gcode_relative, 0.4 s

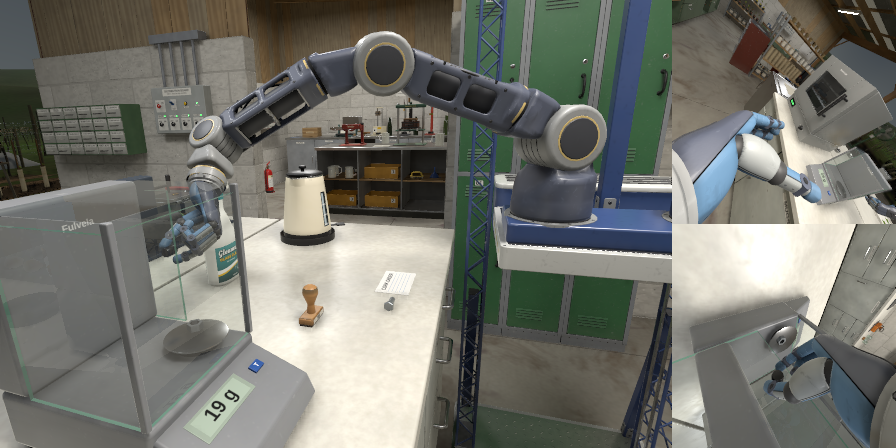R 580 -721 196, 76 -43 -49, 14 84 -52, 9, tips 13 24 105, 13 54 106, 5 37 62, -8 34 55. L 634 56 359, 1 -100 -5, -96 -3 28, 81, tips 13 10 103, 18 -89 104, 3 -89 105, -11 -90 102. Camera 1052 -280 396, -91 -32 -27, -32 95 -3

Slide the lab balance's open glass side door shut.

T1 G91 G1 X-0.1 Y2.4 Z0.1 A0.0 B0.0 C0.0 S0.0
T1 M100 (thumb) 0.1 -0.2 0.1
T1 M100 (index) 0.1 -1.3 -0.3
T1 M100 (middle) 1.1 -0.1 -0.2
T1 M100 (ring) 0.0 0.8 0.6
